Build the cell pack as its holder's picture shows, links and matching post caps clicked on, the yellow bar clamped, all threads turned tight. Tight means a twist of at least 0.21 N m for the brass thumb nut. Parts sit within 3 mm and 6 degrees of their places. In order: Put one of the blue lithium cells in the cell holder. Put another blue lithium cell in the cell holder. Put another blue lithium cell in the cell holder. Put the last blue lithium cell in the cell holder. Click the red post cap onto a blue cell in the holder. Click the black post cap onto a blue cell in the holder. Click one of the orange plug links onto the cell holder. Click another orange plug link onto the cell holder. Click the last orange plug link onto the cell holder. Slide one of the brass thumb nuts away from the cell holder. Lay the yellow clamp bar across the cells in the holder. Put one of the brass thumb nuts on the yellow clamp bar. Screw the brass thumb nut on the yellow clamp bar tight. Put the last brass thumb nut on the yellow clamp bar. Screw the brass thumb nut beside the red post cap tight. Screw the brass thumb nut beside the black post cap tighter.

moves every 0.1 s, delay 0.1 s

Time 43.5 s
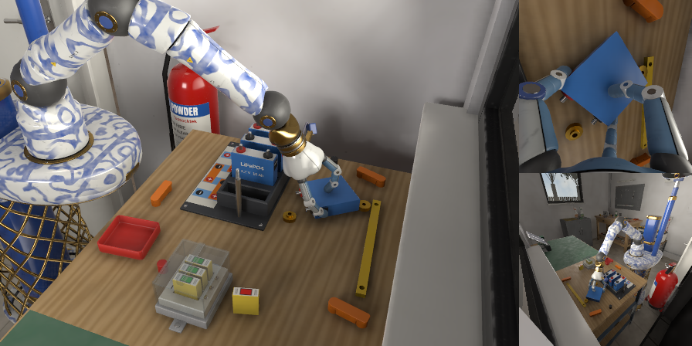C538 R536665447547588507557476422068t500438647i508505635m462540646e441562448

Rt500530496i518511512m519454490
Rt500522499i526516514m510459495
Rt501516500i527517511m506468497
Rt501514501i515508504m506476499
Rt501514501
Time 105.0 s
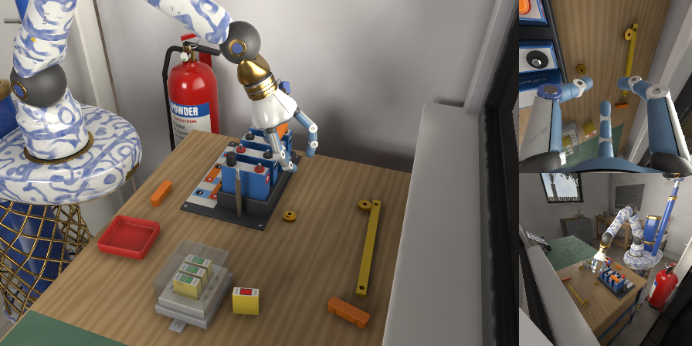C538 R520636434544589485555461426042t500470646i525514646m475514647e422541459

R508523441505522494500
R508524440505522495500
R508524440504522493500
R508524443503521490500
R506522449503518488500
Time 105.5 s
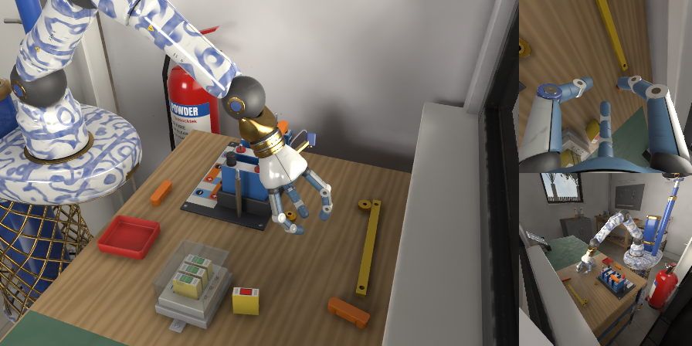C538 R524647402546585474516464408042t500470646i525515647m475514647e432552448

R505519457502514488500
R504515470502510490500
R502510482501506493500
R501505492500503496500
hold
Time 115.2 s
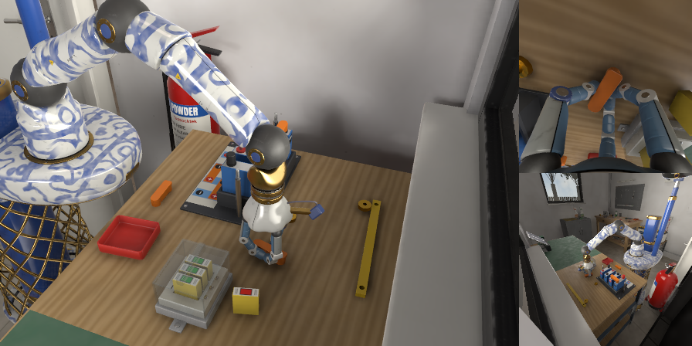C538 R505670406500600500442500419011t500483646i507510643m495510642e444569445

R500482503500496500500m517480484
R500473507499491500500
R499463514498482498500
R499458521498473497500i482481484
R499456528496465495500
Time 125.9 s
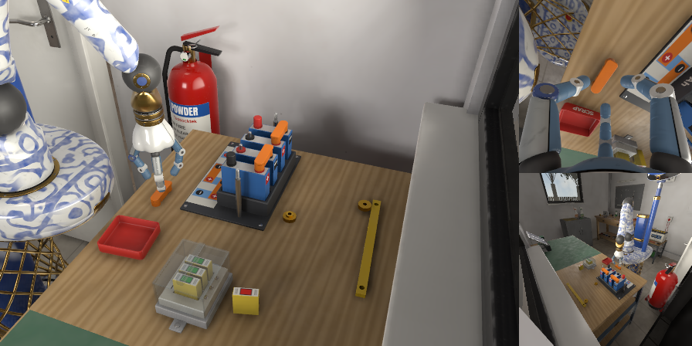C538 R445658452500600500595500470052t500466646i529517646m471517646e395532443

R502522500500502500500
R501524500500502500500
R501518500
R501510500
R500504500
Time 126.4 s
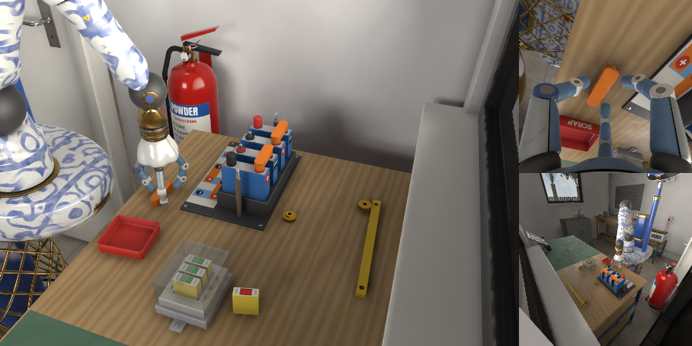C538 R446668452499600500594501467052t500466646i529517646m471517646e405536441

hold
hold
Rt500502500i498499500m502499500
Rt500508500i493496500m506496500
Rt500511500i490494500m510495500
Rt500511500i490494500m510495500
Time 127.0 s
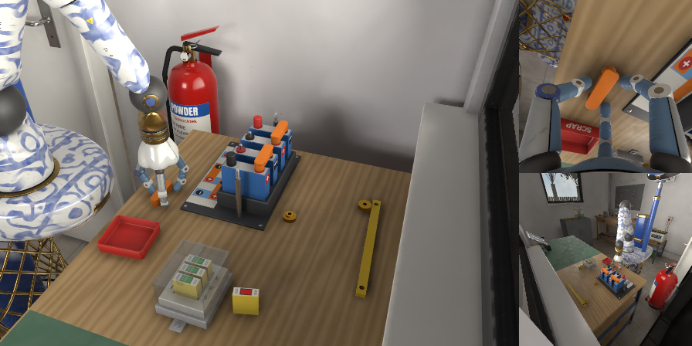C538 R446669452499600500594501467044t500471646i526515646m474515646e406536441

Rt500511500i490494500m510494500
Rt500508500
Rt500506497i492495496m508495496
Rt500515491i481488487m518488488
Rt500524485i472483477m527483478
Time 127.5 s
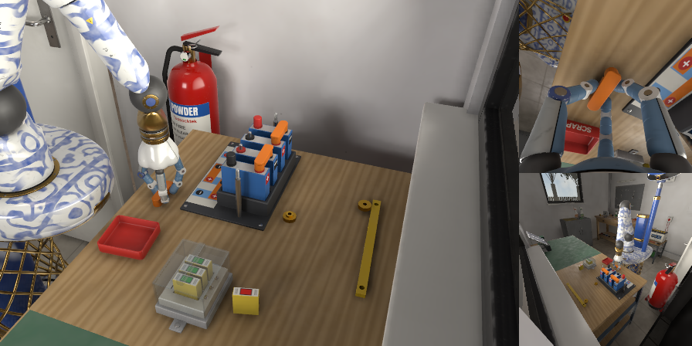C538 R446669452499600500594501467022t500480647i515510646m484510646e406536441

Ri477484481m523484482
Rt500524487i480483484m519484485
R500497500t500524487i483483486m515483488
R500492500i483482486m514483488
R503484501
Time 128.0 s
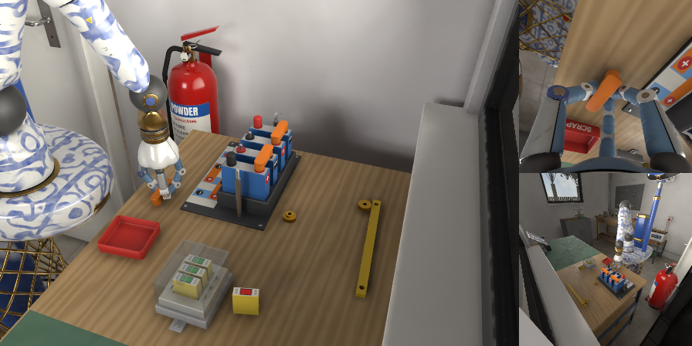C538 R446668452499600500594501467011t500482645i506510642m495510641e406536441

R508476502500500499500
R516467504500500497500i483482484m514482486
R525461507501500496500
R535459509501500493500t500525486i484481484m513481487
R543459512502500491500
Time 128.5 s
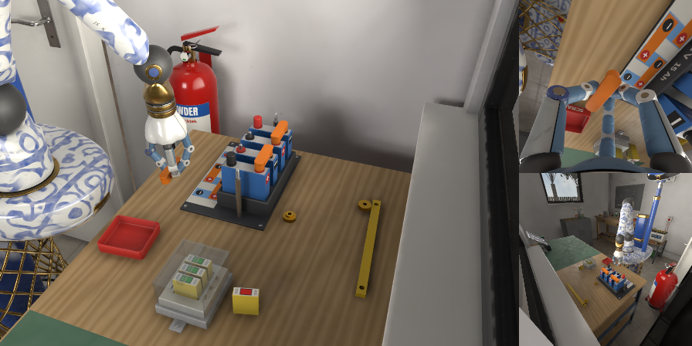C538 R455652454504600501594496467011t500481645i506509642m495509641e396532444

R546462513502501493500
R549465513501501498500
R552471514501500505500
R552478514501500511500m512481487
R547488512501501513500e558532492
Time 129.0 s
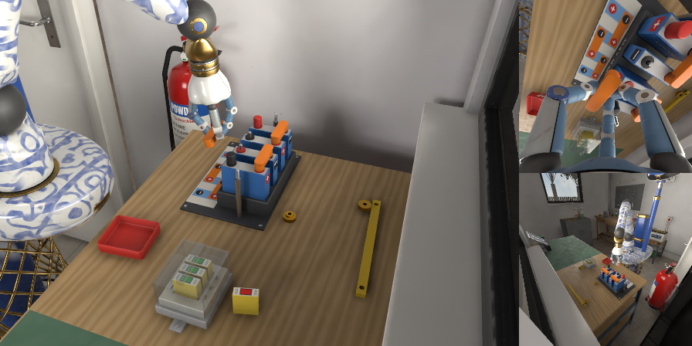C538 R481634462506600503594495466011t500481645i506509642m495509641e402534444

R537496509500500511500i485480485m511481488
R524501506500500507500
R512504504500500503500
R504504501
R501504500
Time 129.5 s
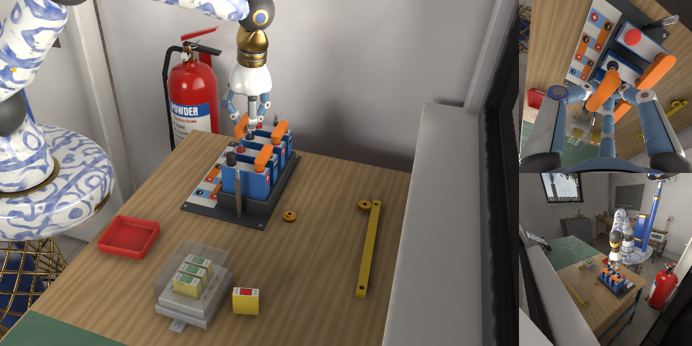C538 R494633466491600503593509466011t500481645i506509642m495509641e424548443

Ri486480485m510480488
R500502500
hold
Ri486480486m509480489
hold
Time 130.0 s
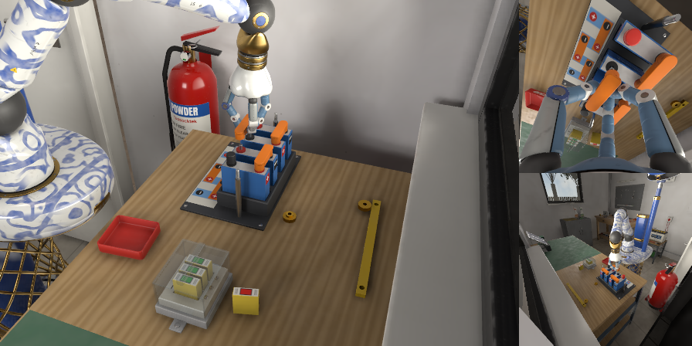C538 R495634466492600503594509466011t500481645i506509642m495509641e424548443

hold
R500503501498498500500
R500507502495496500500
R501512502495496500500t500526485i488480486m508480490
R501514502496497500500
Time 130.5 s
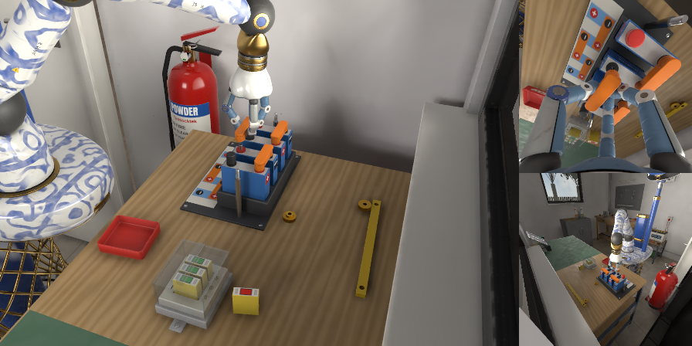C538 R495636466492600498595507469011t500481645i506509642m494509642e425548444

R500512501498498500500
R500507500
R500503500
hold
Ri489479487m507479490
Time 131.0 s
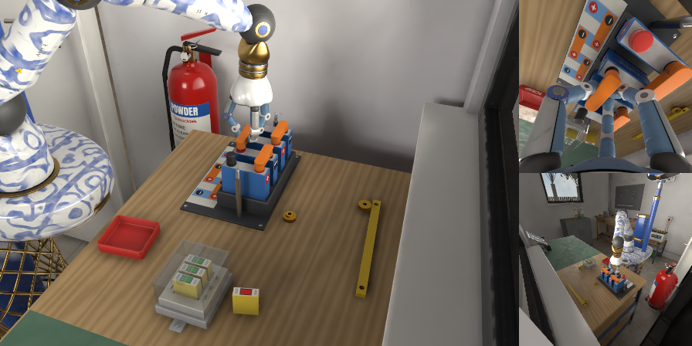C538 R495640466492600495595507471011t500481645i506508642m494509642e427550445

hold
R500501500t500535476i484477482m512477486
R500505500t500538471i479475476m517475480
R500509500t500537472i478474474m518474478
R500510500t500535476
R500512500
R500514500t500533479i473479471m527479472
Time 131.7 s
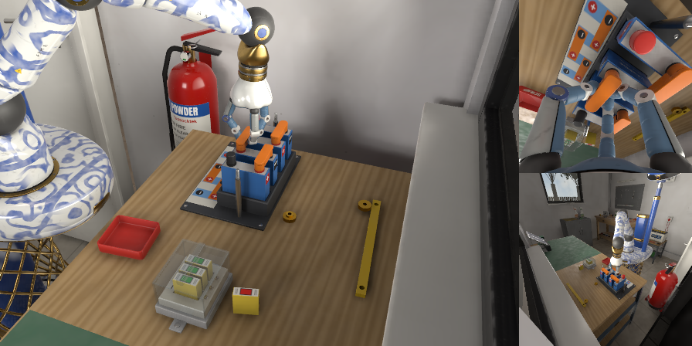C538 R495642466492600495595506471010t500481645i505508642m494508642e428550445

R500514501
R500513500
hold
Ri474480474
hold
R501511500
R501506500
R500501500
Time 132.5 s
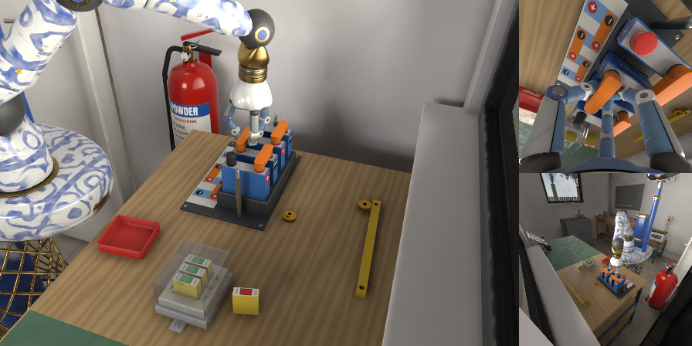C538 R495643467492600496595507471009t500481645i504508640m494508641e428551445

R500499500
R500498500
hold
R501498500
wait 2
Rt500518491i485488488m515489488
R500499500t500500499i499500500m501500500
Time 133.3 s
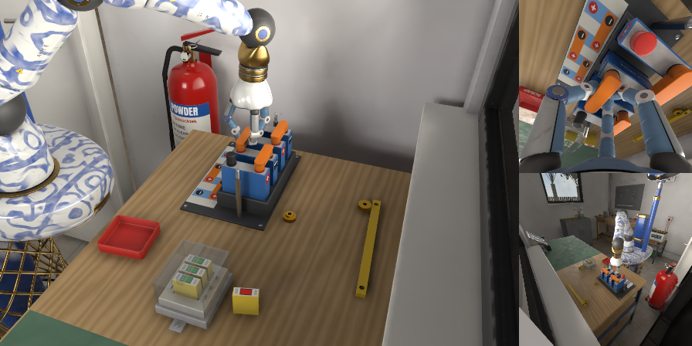C538 R495642467491600496595507471009t500481645i504508641m494508641e428551445

R500499500t500499500i501500500m499500500
R500498500t500499500i501500500m499500500
R500493499t500499499i501500499m499500499
R501488498500502499500t500499499i501501499m498501499
R505482492500507497500t500493500i512504502m488504502
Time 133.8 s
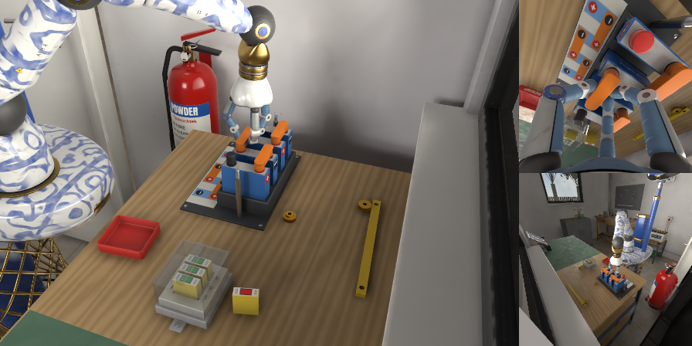C538 R495640466492600496595506471017t500476646i507511642m492510642e427550445

R511478485500513494500t500492501i517505504m483505504
R517478476501520490500t500493500i515504504m486504504
R521481470502526487500t500498501i509502503
R524488465503530489500t500503500
R527498464504532493500m499500501
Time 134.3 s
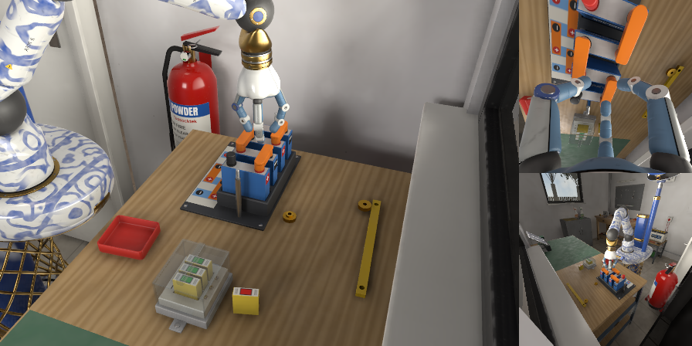C538 R503630456507600498580493440042t500468646i523515646m476514646e422546443

R528512464504531499500t500502500i501500500
R525524468503528504500
R521537473502524506500
R517545478501519506500
R512545483500514504500
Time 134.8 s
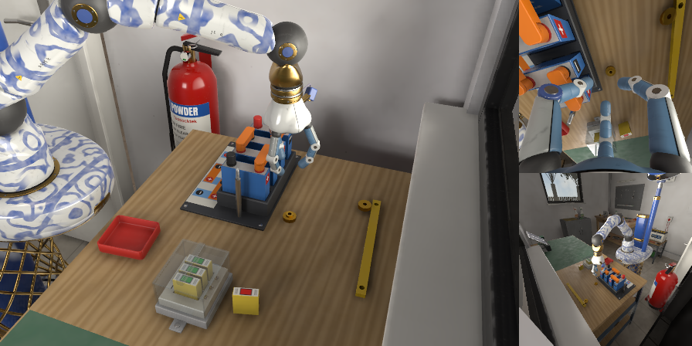C538 R517642439503600500540499408042t500471646i525515646m475514647e434558439

R509540489500510501500
R505529494500506500500
R503518496500503500500
R501508498
R500502499500501499500
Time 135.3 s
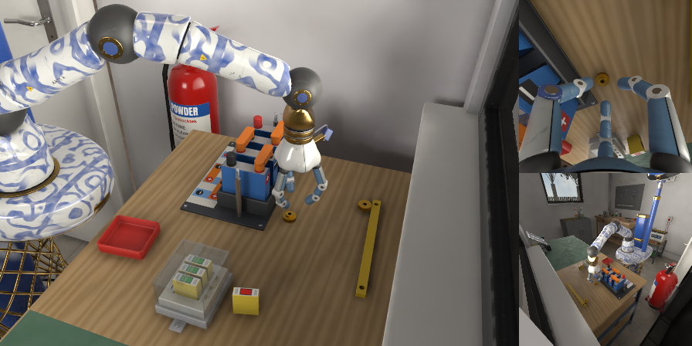C538 R520658434499600500527500404042t500471646i525515646m475514647e442570438

hold
hold
R500502500t500497500i503501500m497502500
R500506499500499500500t500492500i508504500m492504500e502504494
R501512499e503507495
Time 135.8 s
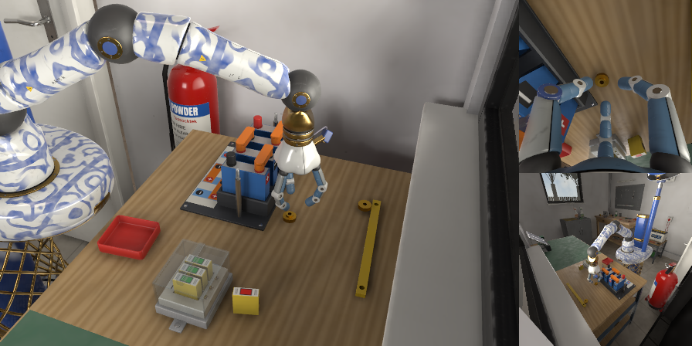C538 R520659434500600500526500404044t500469646i526515646m474515647e442570437

R502516498i505503500
R501520499m498501500
R500521499
R500517500
R500510501
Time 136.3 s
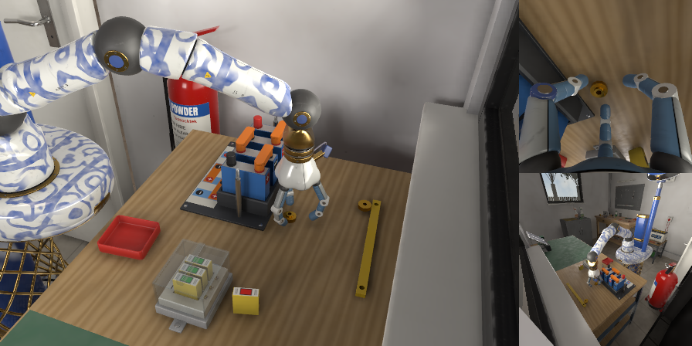C538 R520668434500600500527500404058t500463646i532519646m468518647e445575436

R500504500
R500501500
R500501500
Rm500501500
Rt500502500i498499500m502499500
Rt500508500i493496500m507496500
Rt500511500i490494500m510495500
Rt500511500i490494500m510494500
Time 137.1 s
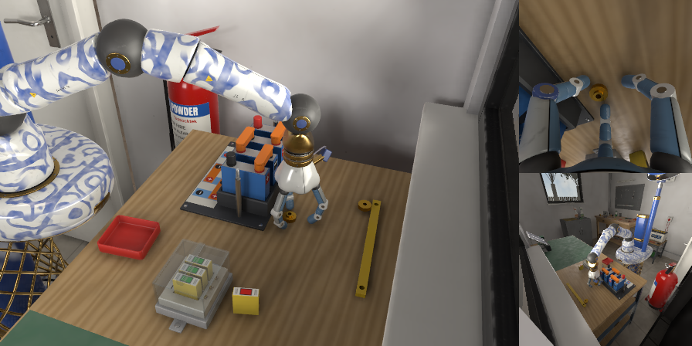C538 R520670433500600500527500404051t500468646i529517646m469517647e445576436

Rt500505500i496498500m510495500
Rt500505500i496498500m505498500
Ri497498500m505497500
Rt500502499i497498499m504498498
Rt500506498i492495497m510494496
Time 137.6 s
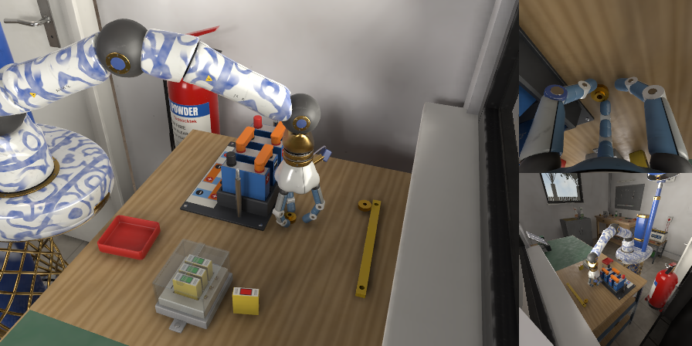C538 R520670433500600500527500404033t500477647i520512647m476513647e445576436

Rt500510496i487493494m516491493
Rt500512495i486492493m516490493
R500497500m513489493
R500492500t500513495i495497498m510486494
R500483500t500512495i498499500m509486494
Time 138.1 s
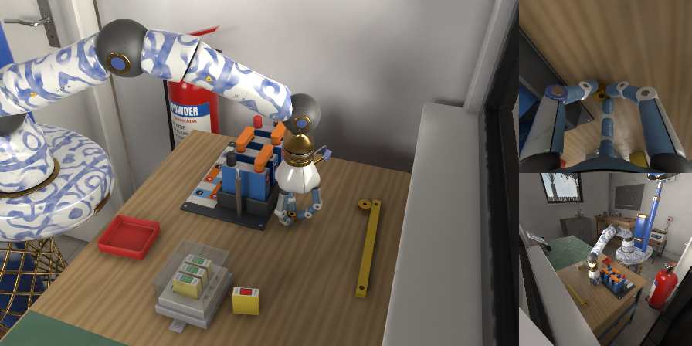C538 R521669434500600500527500404018t500479646i508505641m484514645e445576436

R498473499500499499500t500511496i499499500m507486495
R494463497499498498500t500508497i502501501m505486496
R490457495499498496500t500490505i512507506m492507505
R486454493499497495500t500489505
R486463493499497495500
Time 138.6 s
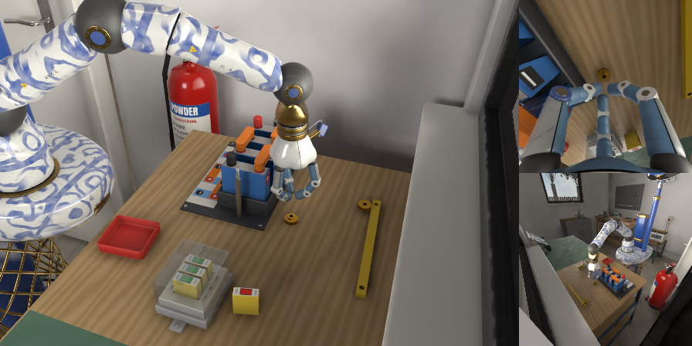C538 R518652432505600499529498404015t500483645i513507644m486505644e439565436

R493481496
R499496499t500499500
hold
hold
R501503500500501501500t500499500m499500500
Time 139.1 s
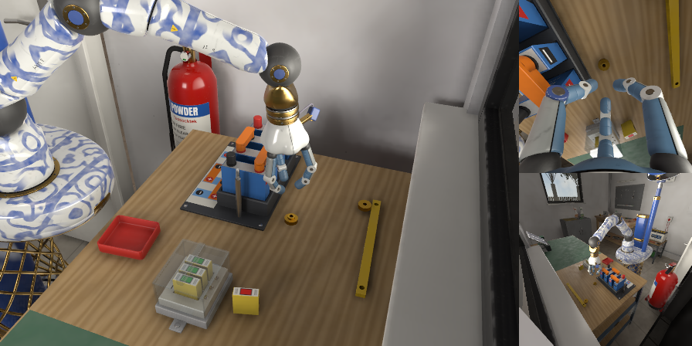C538 R515645431508600499531496405027t500478647i519511647m481511647e433557435

R504508500500502501500t500494500i506503500m494503500
R507515501501504502500t500488500i511506500m490506500
R510521501501506503500t500489500i511506500m490506500
R511525502501507504500
R510526502501507504500t500497500m496502500
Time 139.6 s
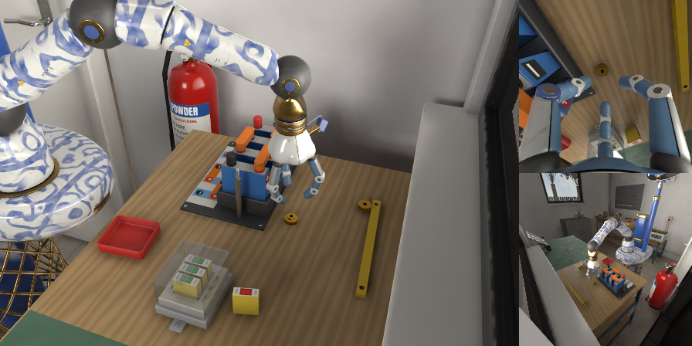C538 R519652431504600499525498403049t500467647i528516647m472516647e437563436

R508524501501505503500
R505523500500503501500
R502521500
R501519500500500500500
R500516500
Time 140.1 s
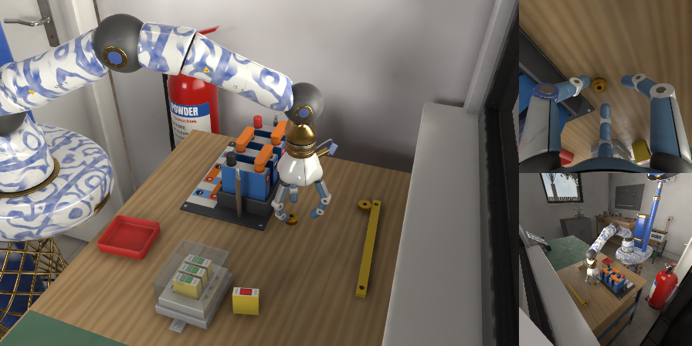C538 R521664432500600500518500402054t500465647i530517647m470517647e444574436

R500512500
R500508500
R500504500
hold
hold
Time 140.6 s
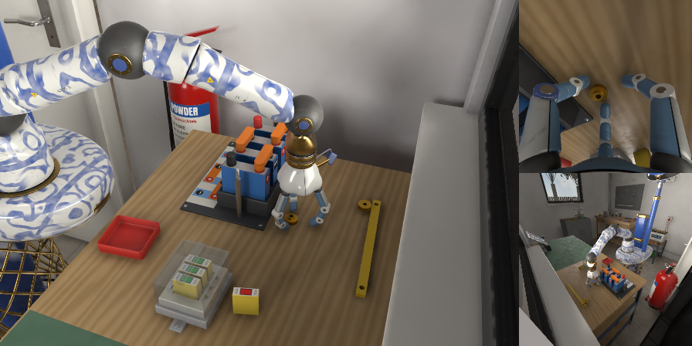C538 R522669432500600500519500402054t500465647i530517647m470517647e446577436

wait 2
Rt500506500i495497500m505497500
R500500500t500512500i490494500m510495500
Rt500512500i489494500m511494500
Rt500504499i495497499m505497499
Rt500502500i498499500m501499500
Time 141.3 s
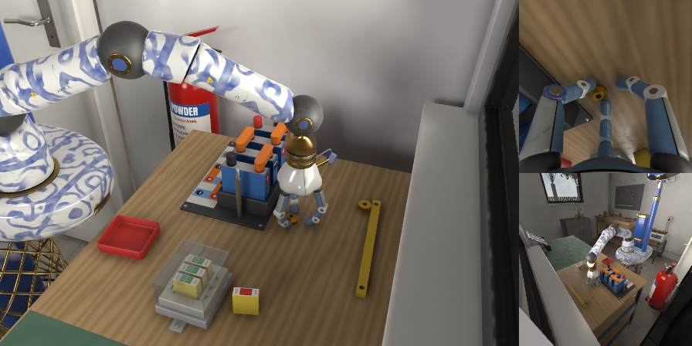C538 R522669432500600500519500402033t500476647i522512647m478513647e446577436

Rt500504499i496498499m503498499
Rt500509497i490495496m510494496
Rt500513495i485491493m516491493
Rt500513495i486492493m516489492
Ri492495496m513489493
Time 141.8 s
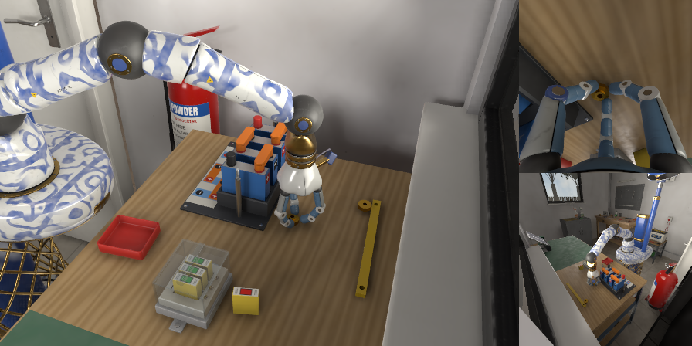C538 R522669432500600500519500402019t500480646i510506642m483513645e446577436

Rt500506498i502501502m505491497
Rt500502499i505503503m504493497
Rt500501500i507504504m501494499
Rt500500501i506503502m500495499
Rt500499501i505503502m499496500
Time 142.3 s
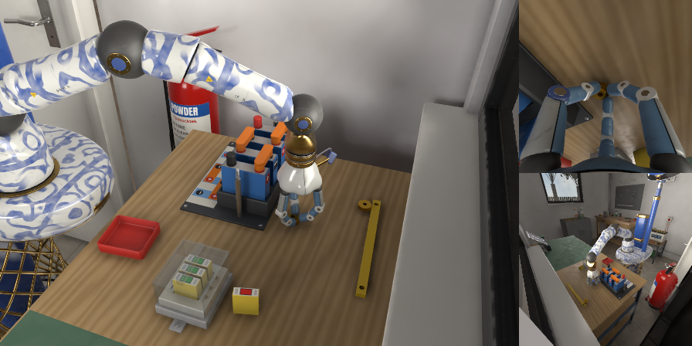C538 R521669432500600500519500402016t500483645i511506643m486513645e445577436

Rt500498501i504503502m498497500
Ri503502502
Rt500498501i503502501m497498500
Rt500497501
Rm497499501
R500500501t500495501i503501501m497500501
R499498501t500493502i504502501m496501501
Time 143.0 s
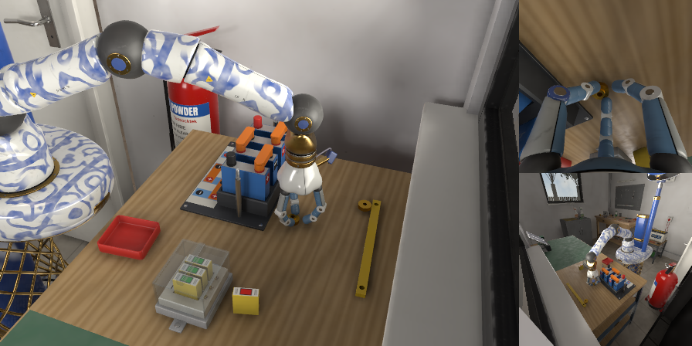C538 R522669431500600500519500402022t500482645i517510645m483512645e445577436

R497496501i504502501m496501501
R495496502
R494498502
R495500502t500499500i501501500
R497503501
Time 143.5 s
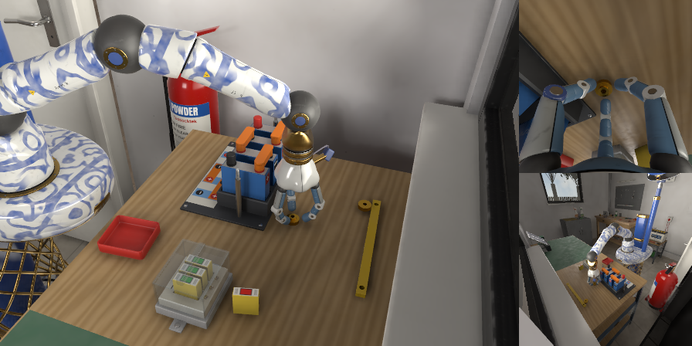C538 R520667432500600500519500402032t500476647i521512646m479512647e444574437

R500504500
R500505500
R499503499
R499501498
R497500494
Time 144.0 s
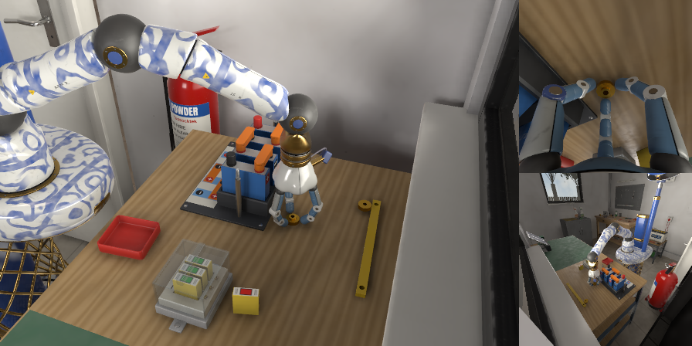C538 R519669432500600500519500402034t500475647i522513646m479512647e444574436

R494500488
R490499483
R488499479
R487500476
R488500476
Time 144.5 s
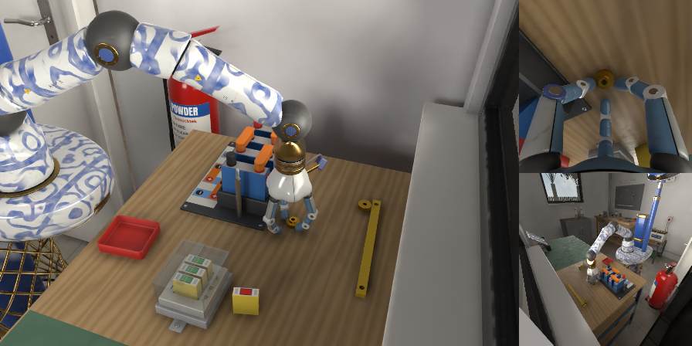C538 R515669425500600500519500402034t500475647i522513646m479512647e442571433

R489500479
R491499483
R493500487
R496500492
R498500496
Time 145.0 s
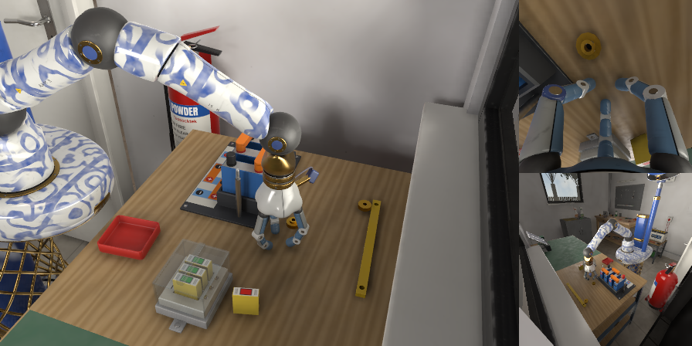C538 R510669415500600500519500402034t500475647i522513646m479512647e439569428

hold
hold
hold
R501493503500502500500t500505500i496498500m504497500
R503488506500506500500
